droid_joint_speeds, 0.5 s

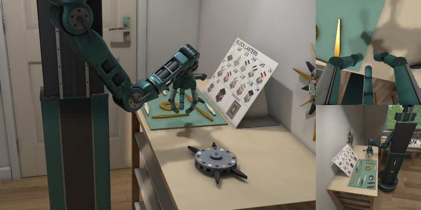R joints -110 27 95 33 -99 134, -132 408 86, 2 -3 -100, 98 -20 3, 29, tips 0 -23 152, 20 11 152, -19 11 152. Torso joints 724. Base. Camera 1344 -31 742, -90 21 -39, 22 98 2

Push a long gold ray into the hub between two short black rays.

[-0.33, 0.19, -0.36, 0.05, 0.11, -0.25, 0.80, 0.000, 0.000, 0.000, 0.000, 0.000, 0.000, 0.000, 0.000, 0.000, 0.000, 0.000, 0.000, 0.000]
